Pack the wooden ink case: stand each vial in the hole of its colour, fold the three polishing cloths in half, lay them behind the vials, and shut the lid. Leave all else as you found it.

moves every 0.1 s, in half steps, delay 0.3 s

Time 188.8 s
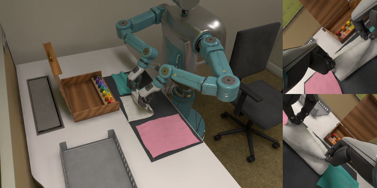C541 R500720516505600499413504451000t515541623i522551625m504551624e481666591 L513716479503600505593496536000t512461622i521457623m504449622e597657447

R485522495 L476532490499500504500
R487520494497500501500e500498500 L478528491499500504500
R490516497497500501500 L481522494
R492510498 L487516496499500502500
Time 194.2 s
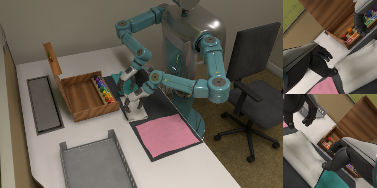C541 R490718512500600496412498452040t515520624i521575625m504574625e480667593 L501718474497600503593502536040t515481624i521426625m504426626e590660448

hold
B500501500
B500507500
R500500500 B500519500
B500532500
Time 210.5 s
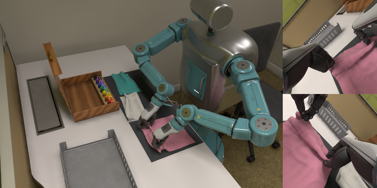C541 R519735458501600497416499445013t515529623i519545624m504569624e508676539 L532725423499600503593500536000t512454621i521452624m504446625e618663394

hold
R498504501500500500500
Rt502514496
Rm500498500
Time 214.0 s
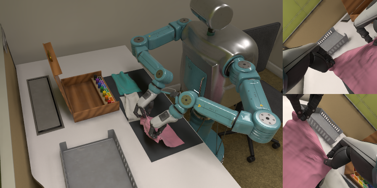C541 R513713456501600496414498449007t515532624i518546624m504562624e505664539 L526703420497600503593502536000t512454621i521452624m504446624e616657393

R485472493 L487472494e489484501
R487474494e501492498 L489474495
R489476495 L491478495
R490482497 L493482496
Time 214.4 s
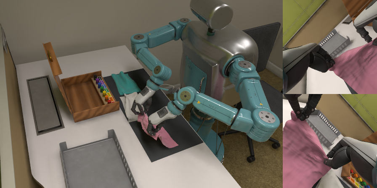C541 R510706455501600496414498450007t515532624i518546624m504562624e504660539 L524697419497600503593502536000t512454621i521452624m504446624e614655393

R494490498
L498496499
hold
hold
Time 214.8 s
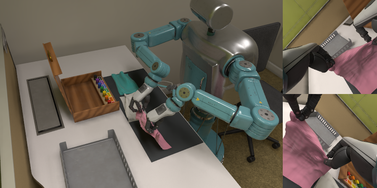C541 R508701454501600496414499450007t515532624i518546624m504562624e504658538 L522692418497600503593501536000t512454621i521452624m504446624e612652393

R500500500
hold
R500498500 L500498500
R495492496 L497490497
R492482491e502478494 L494478494
R491478489e502470492 L492472493
R491478489e504470493 L492472493
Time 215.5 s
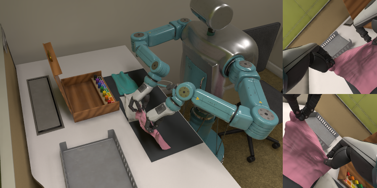C541 R507701454501600496414498450007t515532624i518546624m504562624e504658538 L521692418497600503593502536000t512454621i521452624m504446624e612652393

R490478491499500502500 L490472493
R490478491 L492472493
R488478490 L492474491
R489478488 L492474491
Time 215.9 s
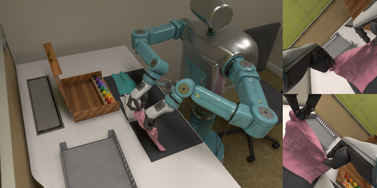C541 R505696451500600496414498450007t515532624i518546624m504562624e505653537 L520686416497600503593502536000t512454621i521452624m504446624e610651394

R490480491 L492474493
R494484492e504482493 L493478496
R497490495
hold
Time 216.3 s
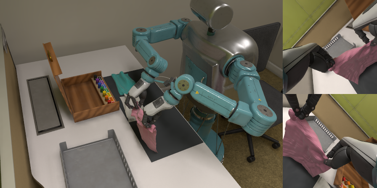C541 R503692449500600496414498450007t515532624i518546624m504562624e506650536 L518680415497600503593501536000t512454621i521452624m504446624e608649394

R499500502502502501500 L500498500
hold
R500500500500500500500 L500500500
hold
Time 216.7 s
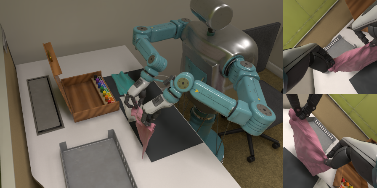C541 R502690448500600496414498450007t515532624i518546624m504562624e507647535 L517678414497600503593501536000t512454621i521452624m504446624e607648394

hold
hold
hold
hold
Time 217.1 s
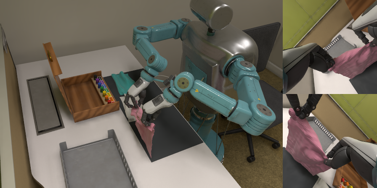C541 R502690449500600496413498450007t515532624i518546624m504562624e507647535 L517678414497600503593502536000t512454621i521452624m504446624e607648394

hold
hold
hold
hold
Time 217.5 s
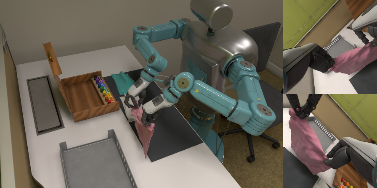C541 R502690449500600496413498450007t515532624i518546624m504562624e507647535 L517678414497600503593502536000t512454621i521452624m504446624e607648394

hold
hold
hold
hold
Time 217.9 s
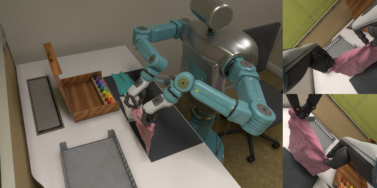C541 R502690449500600496413498450007t515532624i518546624m504562624e507647535 L517678414497600503593502536000t512454621i521452624m504446624e607648394

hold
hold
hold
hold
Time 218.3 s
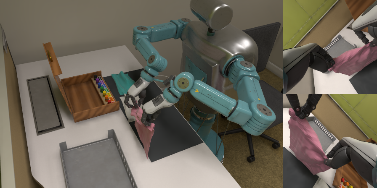C541 R502690449500600496413498450007t515532624i518546624m504562624e507647535 L517678414497600503593502536000t512454621i521452624m504446624e607648394

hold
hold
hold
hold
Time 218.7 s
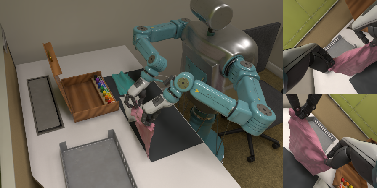C541 R502690449500600496413498450007t515532624i518546624m504562624e507647535 L517678414497600503593502536000t512454621i521452624m504446624e607648394

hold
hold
R500508500 L509500505
R502516499501500498500 L516500509
R508520502 L520502510
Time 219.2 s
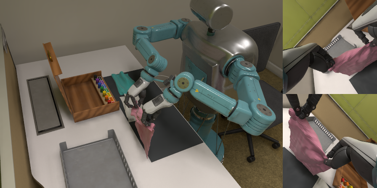C541 R502690449500600496413498450007t515532624i518546624m504562624e507647535 L517678414497600503593502536000t512454621i521452624m504446624e607648394

R511518505 L520504510498500499500
R513514506 L518506510
R515512507 L518508510500500500500
R515514507 L518512510
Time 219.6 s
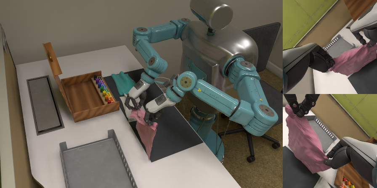C541 R503693449501600496413499450007t515532624i518546624m504562624e507648535 L520678416497600503593502536000t512454621i521452624m504446624e609648394

R515514507 L517514507
R515514507 L515514507
R515514507 L515514507
R513514506501500498500 L517514507
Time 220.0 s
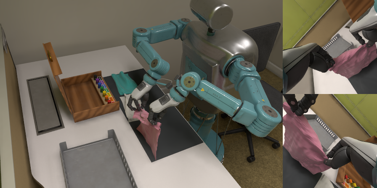C541 R506696450500600496413498450007t515532624i518546624m504562624e506650535 L524680418497600502593502536000t512454621i521452624m504446624e612649394

R513514506 L517514507501500498500
R514514509 L515516507
R512514508501500498500 L512516508
R513514506 L513516506501500498500
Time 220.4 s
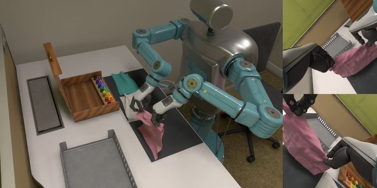C541 R509699452501600496413499450007t515532624i518546624m504562624e506651535 L528683420497600502593502536000t512454621i521452624m504446624e615650393

R513514506502500499500 L515516507
R513514506 L515516507501500498500
R513516506501500498500 L515516507
R515516507 L513516506501500496500
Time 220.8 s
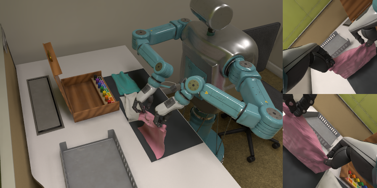C541 R512702453502600497413500450007t515532624i518546624m504562624e506653536 L531687421498600502593501536000t512454621i521452624m504446624e617651393

R513514506501500498500 L513516506
R513514506 L515516507e513496500
R515514507 L515516507502500499500
R515514507501500498500 L513514506
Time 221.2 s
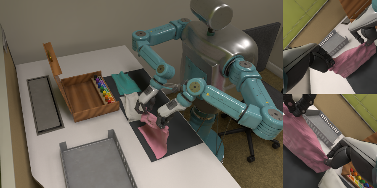C541 R515705454503600497413501450007t515532624i518546624m504562624e506654536 L534690423500600503593499536000t512454621i521452624m504446624e619652393

R513514506 L513516506501502498500
R511514505502500499500 L513516506
R511512505 L513514506501500498500
R507508504501500498500
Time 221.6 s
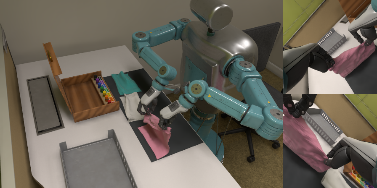C541 R518708456504600498413502450006t515532624i518546624m504562624e506656536 L537694424501600504593498536000t512454621i521452624m504446624e622652393

hold
L500500500
hold
hold
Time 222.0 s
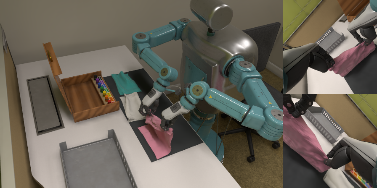C541 R520710457505600499414504450006t515532624i518546624m504562624e506657536 L539696425502600504593497536000t512454621i521452624m504446624e623652393

hold
hold
hold
hold
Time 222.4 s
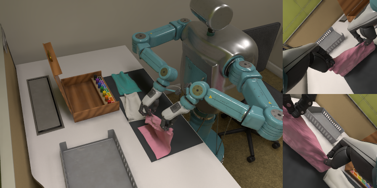C541 R520710457505600499414504450006t515532624i518546624m504562624e506657536 L539696425502600504593497536000t512454621i521452624m504446624e623652393

hold
R493500496499500502500 L491502495499500502500
R488502492499500504500 L480504490
R486502491496500505500 L475504486499500502500
R486502491496500505500 L474504488499500502500
R485502493496500505500 L476504489499500504500
R486504491498500506500 L476506489
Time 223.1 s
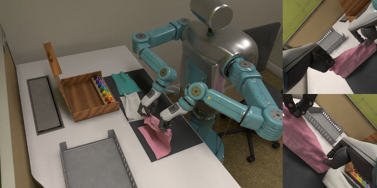C541 R518710456503600498413502450006t515532624i518546624m504562624e506657536 L536696424501600504593497536000t512454621i521452624m504446624e622653393

R485506493498500506500 L478506489499500504500
R486506491496500505500 L476508489
R487506494496500505500e501514502 L478510489
R487506494496500505500e501520502 L478510489
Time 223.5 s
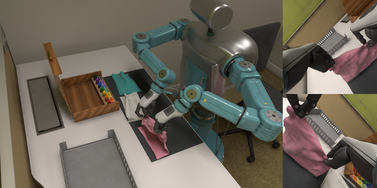C541 R515711454499600496413497450006t515532624i518546624m504562624e506657535 L531697421499600503593499536000t512454621i521452624m504446624e619654393

R485508493496500505500e501522502 L478510489499500502500
R485508493e501520502 L478512489
R487508494499500504500 L478510491499500502500
R491506495499500504500 L481508492
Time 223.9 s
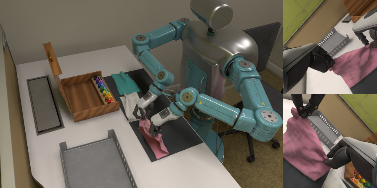C541 R512712452495600493414493450007t515532624i518546624m504562624e506660536 L526699419498600503593500536000t512454621i521452624m504446624e616654393

R495504496497500503500
R498502499 L496502499
R499500502500500500500
L500500500
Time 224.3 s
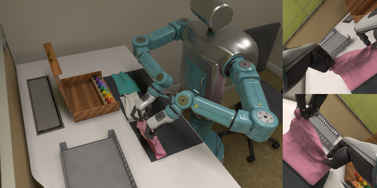C541 R509714451493599492414490450007t515532624i518546624m504562624e507663536 L522701417497600503593501536000t512454621i521452624m504446624e613655393

R500500500
hold
hold
hold
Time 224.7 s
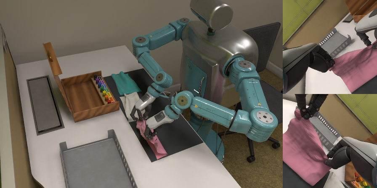C541 R509714451493599492414490450007t515532624i518546624m504562624e507663536 L522701417497600503593502536000t512454621i521452624m504446624e613655393

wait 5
R504488501 L505486504
R505476504501500498500 L513474506
R507466504503500497500 L517466507
R507464504503500497500 L516466509
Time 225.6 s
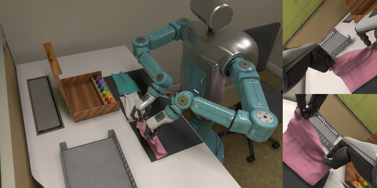C541 R509714451493599492414490450007t515532624i518546624m504562624e507663536 L522701417497600503593502536000t512454621i521452624m504446624e613655393

R509466505501500496500 L516464509501500498500
R509466505502500494500 L518464510
R509466505504500495500 L518464510
R513468506504500495500 L519466508501500498500
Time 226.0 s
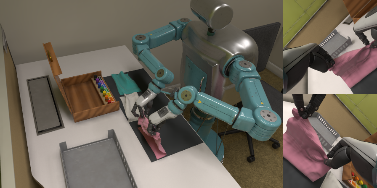C541 R511708452494600493414492450007t515532624i518546624m504562624e506659536 L525695418497600503593502536000t512454621i521452624m504446624e615653393

R517470507 L520468510
R518472510504500495500 L524470511501500496500
R520474510504500493500e501468498 L526472512501500496500
R524476511504500493500e501464498 L528476513501500496500
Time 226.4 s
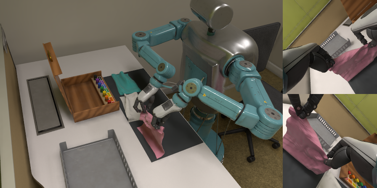C541 R513701453498600495414496450006t515532624i518546624m504562624e506655536 L528688420498600503593501536000t512454621i521452624m504446624e616651393

R526480512504500495500e502464499 L529478515504500495500
R526480512504500495500e505464497 L531480516504500495500
R528482513504500493500e505472497 L531480514502500494500i498516492
R529486513504498493500 L531484514502500494500
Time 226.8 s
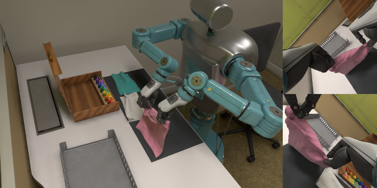C541 R518695456502600497414501450006t515532624i518546624m504562624e506650536 L534682423500600504593499536000t512454621i521452624m504446624e619649393

R529490513504498493500e502482501 L533488516502500492500
R529494513504500493500e504474499 L535492517502500492500
R531498514504500493500e504480499 L533496516502500492500
R529500513504500493500 L531500516504500493500
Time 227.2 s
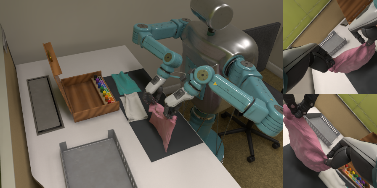C541 R524692458507600500414506449006t515532624i518546624m504562624e506644536 L541678426504600505593494536000t512454621i521453624m504446624e621647393

R522502511504500495500 L526502512504500495500
R517504507504500495500 L520504508502500494500
R509502505 L511502505
hold
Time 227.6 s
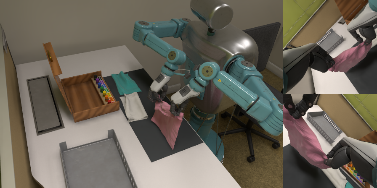C541 R530691461511599503414511450006t515532624i518546624m504562624e507640535 L548677430509599507593489536000t512454621i521453624m504446624e624646393

R500500500 L500500500
hold
hold
hold
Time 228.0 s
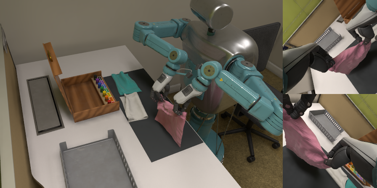C541 R532691463514599504415514450006t515532624i518546624m504562624e507641535 L551677431512599508592486536000t512454621i521453624m504446624e625646393

hold
hold
R494508498497500503500 L491508495499500504500
R487516496496500505500 L481514492498500506500
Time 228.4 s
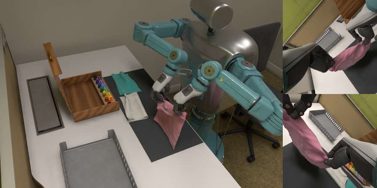C541 R533691463514599504415514450006t515532624i518546624m504562624e507641535 L551677431512599508592486536000t512454621i521453624m504446624e625646393

R483520493496500505500 L478518491498500506500
R483520493496500507500 L478518491498502508500
R485520493496500507500 L478520489498500508500
R485520493496500507500 L478520489496500507500
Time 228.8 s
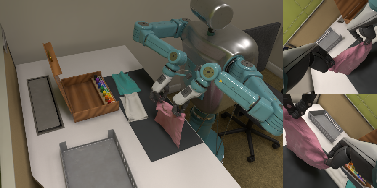C541 R531693462512599503414512450006t515532624i518546624m504562624e507641535 L549679430510599508593488536000t512454621i521453624m504446624e625647393

R483518493496500505500 L478518489496500507500
R481518492496500505500 L478518489498500508500
R482518490496500507500e498518499 L478518489498500508500e500502500
R482518490496502507500e498524499 L478520489498500506500
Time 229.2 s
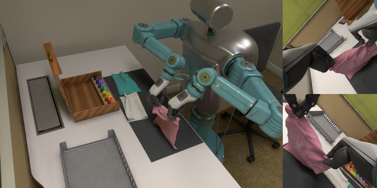C541 R528697460507600500414506449006t515532624i518546624m504562624e507643535 L544683428505600506593494536000t512454621i521453624m504446624e624649393

R481518492496502507500e498526499 L478520489498500506500
R483518493496500505500e498526501 L480520490498500508500
R481518492496500505500e498526501 L480520492498500508500
R482516490496500507500e498524501 L478518491498500508500
